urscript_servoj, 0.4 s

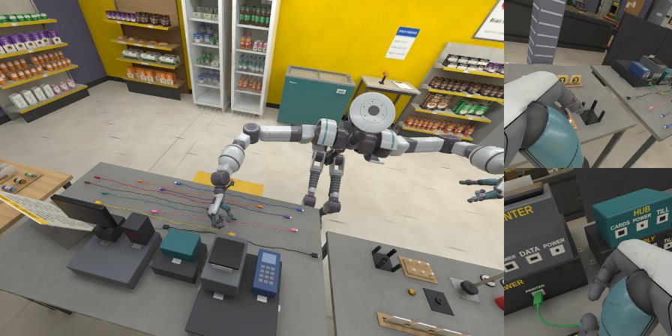R joints 92 83 -63 78 115 -34 25, 791 -676 83, 33 60 -72, 86 -51 -3, 10, tips 24 37 133, 26 80 135, 9 54 93. L joints 119 112 -67 106 149 -77 1, 437 527 344, -20 -74 -64, -97 25 2, 85, tips 21 14 152, 22 -129 153, 8 -54 93. Torso joints 292. Base. Camera 1333 -503 1013, -74 -9 -67, -20 98 9
servoj([1.6082, 1.4573, -1.0968, 1.3667, 2.0028, -0.5989, 0.4371]) # right
rq_move(234) # right
set_thumb([0.024, 0.037, 0.133]) # right
set_index([0.026, 0.080, 0.135]) # right
set_middle([0.009, 0.054, 0.093]) # right
servoj([2.0727, 1.9504, -1.1663, 1.8559, 2.6056, -1.3524, 0.0180]) # left
rq_move(72) # left
set_thumb([0.021, 0.014, 0.152]) # left
set_index([0.022, -0.129, 0.153]) # left
set_middle([0.008, -0.054, 0.093]) # left
set_torso([0.292])
set_base([0.000, 0.000, 0.0000])

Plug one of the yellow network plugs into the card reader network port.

servoj([1.6369, 1.3040, -1.0377, 1.0057, 2.3382, -0.9695, -0.1608]) # right
rq_move(233) # right
set_thumb([0.023, 0.037, 0.133]) # right
servoj([2.0726, 1.9496, -1.1653, 1.8550, 2.6056, -1.3534, 0.0187]) # left
set_thumb([0.021, 0.013, 0.152]) # left
set_index([0.022, -0.130, 0.153]) # left
set_middle([0.008, -0.055, 0.093]) # left
